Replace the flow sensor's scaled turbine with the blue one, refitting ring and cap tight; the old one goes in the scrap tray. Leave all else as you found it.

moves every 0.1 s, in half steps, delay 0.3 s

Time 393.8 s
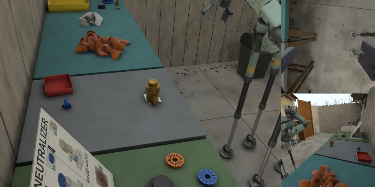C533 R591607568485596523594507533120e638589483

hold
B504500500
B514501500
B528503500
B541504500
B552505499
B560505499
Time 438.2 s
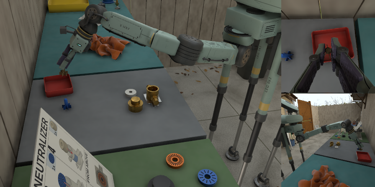C533 R424630496441580489482500598012e544603477

hold
hold
hold
hold
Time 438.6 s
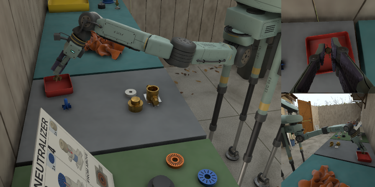C533 R420636496440579489483500598012e542607479

R500516502
R500532502
R500540500
R500534498
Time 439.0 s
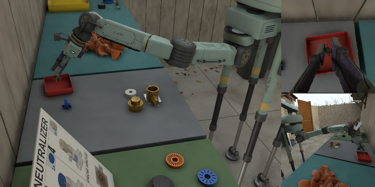C533 R420637496440579489483500598012e542607478

R500528498
R500520500
R500510500
hold
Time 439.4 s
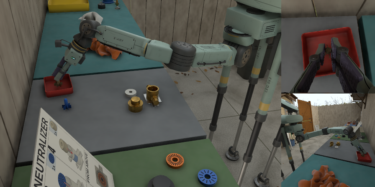C533 R420644496440579489483500598012e542610477

R500502500
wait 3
R500502500500500500528
hold
hold
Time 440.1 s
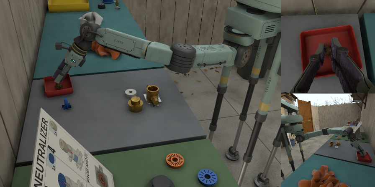C533 R420645496440579489483500598012e542611476

hold
hold
hold
hold
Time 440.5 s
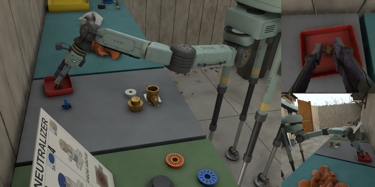C533 R420646496440579489483500598032e542611476

hold
R502488500
R506468501
R512446497
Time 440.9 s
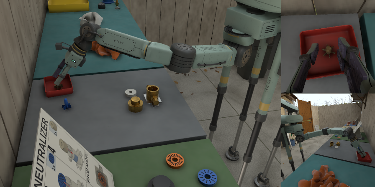C533 R420645496440579489483500598040e542611476

R519436490500498498500
R527444473500494496500
R534460451502490496500
R538480432502488496500
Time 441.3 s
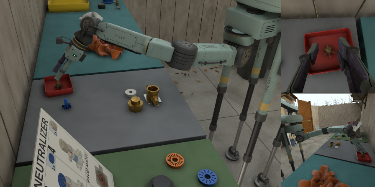C533 R423634495440579489482500598040e544606476

R543496418501486494500
R544504414501484494500
R544504414501484494500
R539508422503486494500
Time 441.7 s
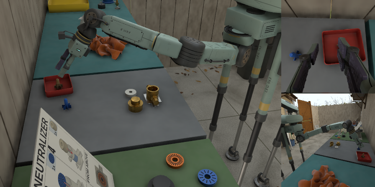C533 R430631482444581485474500597040e550603471

R531516437502490496500
R523524456500494496500
R515526472
R510522485500498498500e507516489
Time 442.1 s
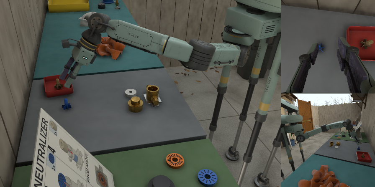C533 R438632467448583481465499594040e557603464

R505512494500498500500
R500502500
hold
hold
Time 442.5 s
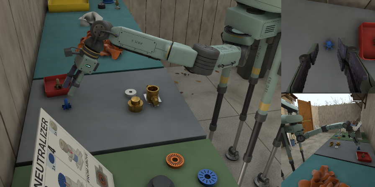C533 R440637462449584480463500593040e559605462

R500500500
hold
R498500504
R495500508500502500500
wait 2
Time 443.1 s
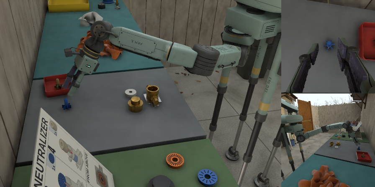C533 R440637463449584480463500593040e559605462

hold
R492516497500500500490
R485530494
R479540494
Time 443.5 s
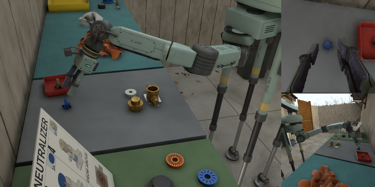C533 R440637464449584480464500593040e558605462

R479538494
R484530496
R488522497
hold
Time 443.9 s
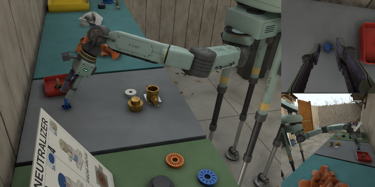C533 R436644462449584480464500593030e555609463

R498504500
hold
hold
R500500498
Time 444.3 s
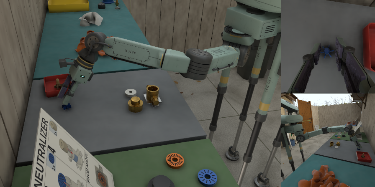C533 R434647462449584480464500593030e554611464

R500498496
hold
R500500498
hold
hold
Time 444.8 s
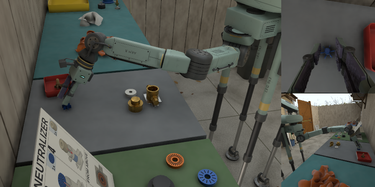C533 R434646461449584480464500593030e554611464

R500500500500500500479
hold
hold
hold
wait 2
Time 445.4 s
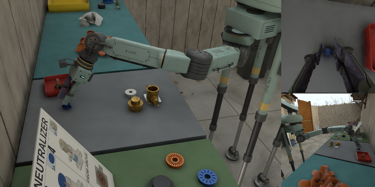C533 R434647461449584480464500593014e554611464

hold
hold
R500486500
R500462500
R506436501
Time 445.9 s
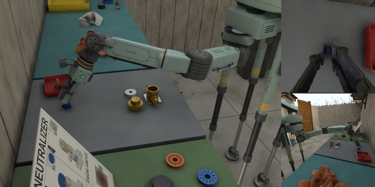C533 R435646461449584480464500593012e554611464

R512422503
R531428508500498500500
R555450512
R581472515500496500500
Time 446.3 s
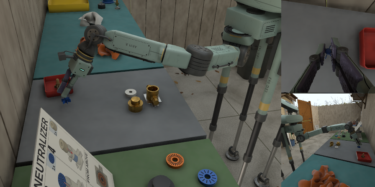C533 R436635461449584480464500593012e554605465

R596490519500494500500
R606500522
R606504522500496498500
R606504522502494498500
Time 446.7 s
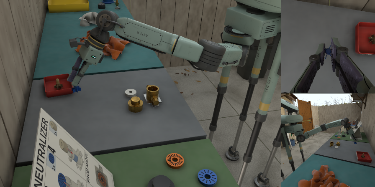C533 R454628465449583478461500592012e567600458

R606504524502494498500e582496471
R608504522502496498500e581498475
R610502522502496498500e585496479
R608502522500494498500e582496485
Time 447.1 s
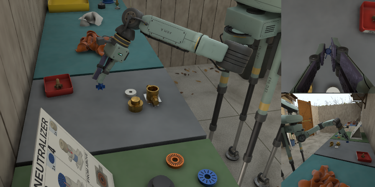C533 R476628470450583476458500591012e585597451

R606504524500494498500
R604504524502494498500
R606502522
R591504518500496498500
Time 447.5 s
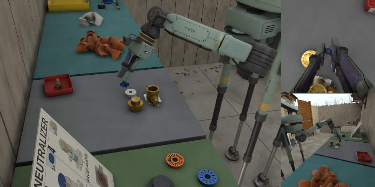C533 R495628474450583475455500589012e603597447

R575510516500496498500
R551516512
R526522505502498498500
R508522501
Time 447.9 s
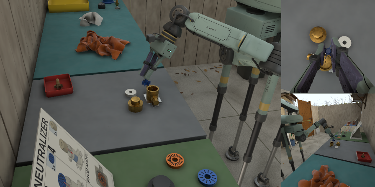C533 R514629478451583473452500588012e618597446

hold
hold
hold
R500500500
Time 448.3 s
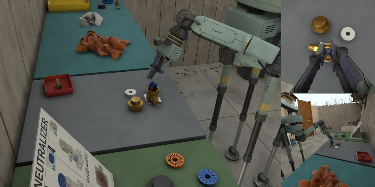C533 R518633479452584473451500587012e621599446

R500504500
R500506500
R500510500
R500512500
R500512500
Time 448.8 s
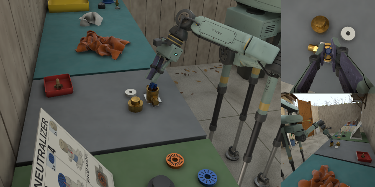C533 R518634479452584473451500587012e621599446

R500510500
R500512500
R500512500
R500510500
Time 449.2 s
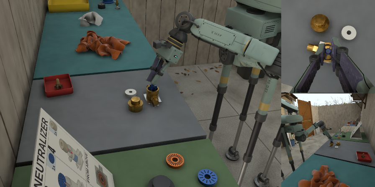C533 R518636479452584473451500587012e621600446

R500510500
R500512500
R500510500
hold
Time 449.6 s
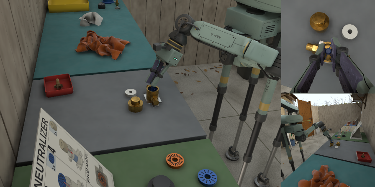C533 R518638479452584473451500587012e621601445

R500500500
hold
hold
hold
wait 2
